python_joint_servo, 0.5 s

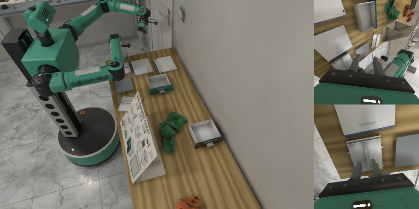R joints 87 -14 -93 87 -93 87 -94, 406 235 85, 0 0 -100, 27 -96 0, 30. L joints 102 57 -98 90 139 -77 17, 595 245 256, -14 -69 -71, -15 -69 71, 40. Torso joints 578. Base. Camera 718 -1082 1148, -2 63 -78, 100 -2 -4
right.servo_j([1.512, -0.244, -1.630, 1.515, -1.628, 1.521, -1.648])
right.gripper.move(0.030)
left.servo_j([1.787, 0.989, -1.703, 1.577, 2.429, -1.340, 0.300])
left.gripper.move(0.040)
torso.move(0.578)
base.move(0.000, 0.000, 0.000)

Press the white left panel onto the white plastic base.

right.servo_j([1.514, -0.241, -1.628, 1.521, -1.626, 1.522, -1.645])
left.servo_j([1.788, 0.993, -1.702, 1.583, 2.429, -1.339, 0.304])
